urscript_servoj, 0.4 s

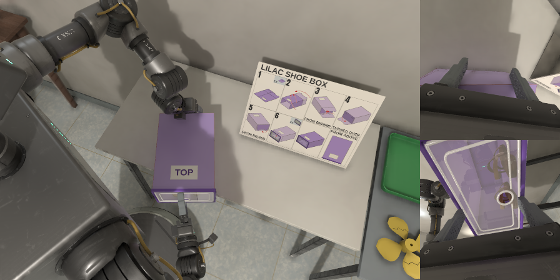R joints 4 43 -88 102 35 23 -68, 278 -88 820, 55 83 0, 0 0 -100, 101. L joints 85 13 -120 106 -68 -39 47, 518 145 862, 43 9 -90, 63 -74 23, 80. Torso joints 804. Base. Camera 162 -365 1798, 31 35 -88, 73 -68 -1
servoj([0.0740, 0.7553, -1.5307, 1.7830, 0.6107, 0.4026, -1.1842]) # right
rq_move(21) # right
servoj([1.4775, 0.2327, -2.0886, 1.8452, -1.1872, -0.6747, 0.8187]) # left
rq_move(70) # left
set_torso([0.804])
set_base([0.000, 0.000, 0.0000])

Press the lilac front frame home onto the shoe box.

servoj([0.0844, 0.7407, -1.5264, 1.7772, 0.6019, 0.3907, -1.1813]) # right
servoj([1.4762, 0.2245, -2.0882, 1.8494, -1.1960, -0.6768, 0.8344]) # left
set_base([0.000, 0.000, -0.0003])
